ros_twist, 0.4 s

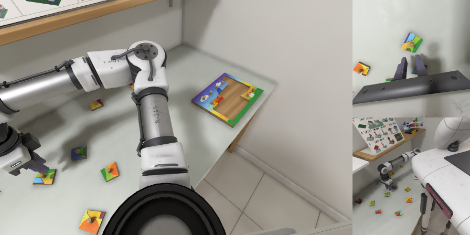R 489 343 69, 0 0 -100, 83 56 0, 23. Base. Camera 245 -14 507, 62 -11 -77, -18 -98 0

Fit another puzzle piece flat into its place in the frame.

twist: {linear: {x: -0.015, y: 0.055, z: -0.038}, angular: {x: -0.02, y: 0.00, z: 0.01}}
gripper: {position: 0.023}
cmd_vel: {linear: {x: 0.000, y: 0.000}, angular: {z: 0.000}}
